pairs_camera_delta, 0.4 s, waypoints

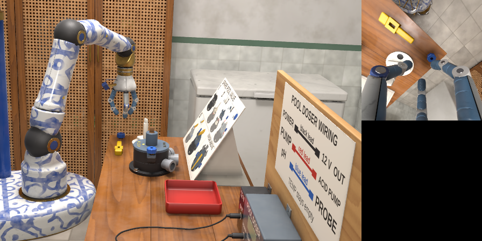R -218 -32 1894, -6 95 30, -25 -31 92, 42, tips 0 -29 146, 25 14 147, -25 15 147. Camera 1507, 6 -95 -30

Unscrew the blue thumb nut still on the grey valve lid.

position x=+32 y=-12 z=-86 rotation rx=-3.2 ry=+44.9 rz=+14.4 grip=-1 thumb thumb_x=+0 thumb_y=+0 thumb_z=+0 index index_x=+0 index_y=+0 index_z=+0 middle middle_x=+0 middle_y=+0 middle_z=+0
